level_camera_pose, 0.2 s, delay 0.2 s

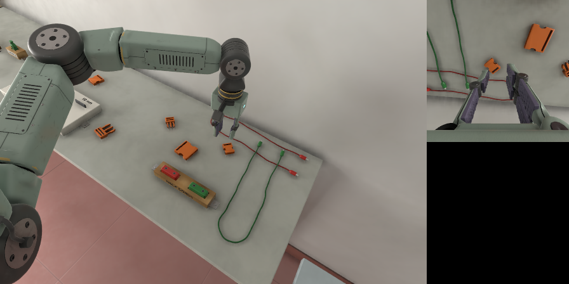R 73 531 510, 2 100 4, -90 0 44, 34. Base. Camera 627, 5 75 66, 100 -7 0
R518633377502600504410500544034 B500500500

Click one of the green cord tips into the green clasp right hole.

R542641383503600506410500544034
